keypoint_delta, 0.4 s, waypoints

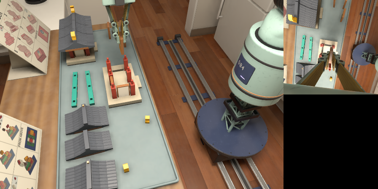R -92 532 771, -1 100 1, 97 1 25, 11. Camera 771, 0 76 65, 100 0 0

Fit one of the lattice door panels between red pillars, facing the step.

R532501420511500500492500494
